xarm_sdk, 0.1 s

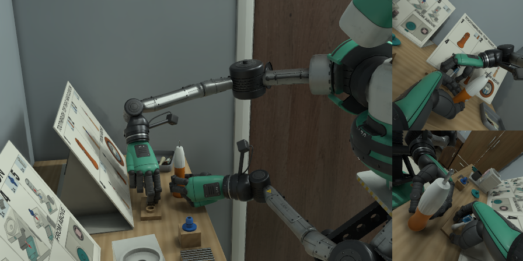R 593 -158 28, 1 0 -100, -26 97 0, 29, tips 15 24 124, 24 68 125, 6 68 125, -10 40 66, -21 39 60. L 514 -197 54, 51 -84 -21, -86 -52 0, 20, tips 13 -27 124, 20 -61 125, 5 -61 125, -10 -43 56, -22 -42 51. Base. Camera 536 848 562, -6 -94 -34, -100 6 -1
right.set_servo_cartesian([592.7, -157.8, 27.9, 179.9, 0.4, -164.8])
right.set_gripper_position(254)
right.move_thumb(15.1, 24.4, 124.1)
right.move_index(23.9, 68.3, 125.3)
right.move_middle(6.0, 67.8, 125.3)
right.move_ring(-9.7, 40.2, 66.3)
right.move_little(-21.2, 39.0, 59.9)
left.set_servo_cartesian([514.4, -196.6, 54.3, 179.0, -77.9, -57.9])
left.set_gripper_position(173)
left.move_thumb(13.4, -26.9, 123.9)
left.move_index(20.4, -61.4, 124.6)
left.move_middle(4.5, -61.4, 125.4)
left.move_ring(-9.9, -43.1, 56.2)
left.move_little(-21.9, -41.9, 50.5)
base.move(0.0, 0.0, 0.0)

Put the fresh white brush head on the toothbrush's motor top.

right.set_servo_cartesian([592.9, -157.9, 27.8, 179.9, 0.3, -164.8])
right.set_gripper_position(188)
right.move_thumb(15.1, 28.3, 124.1)
right.move_index(23.8, 63.5, 125.3)
right.move_middle(6.0, 62.9, 125.2)
right.move_ring(-9.7, 40.0, 66.5)
right.move_little(-20.6, 39.0, 59.4)
left.set_servo_cartesian([514.0, -196.9, 52.7, 178.7, -77.9, -57.7])
left.set_gripper_position(42)
left.move_thumb(16.4, -65.9, 106.9)
left.move_index(20.0, -39.6, 115.2)
left.move_middle(4.7, -42.5, 116.3)
left.move_ring(-10.0, -43.3, 56.1)
left.move_little(-21.5, -41.9, 50.4)
base.move(-0.1, -0.1, 0.0)
